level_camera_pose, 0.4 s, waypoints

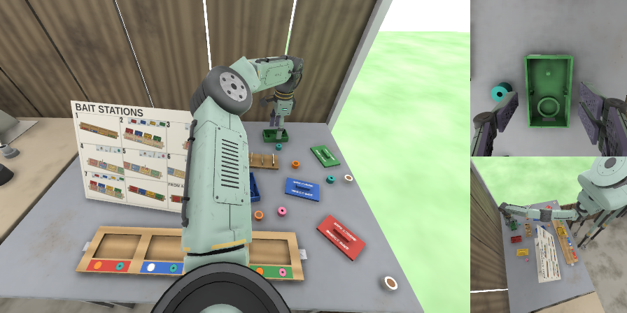R 173 475 621, 0 100 0, -3 0 100, 74. Base. Camera 524, 0 72 70, 100 0 0
R543619405500600500497500600074 B500500500

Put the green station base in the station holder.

R543624405
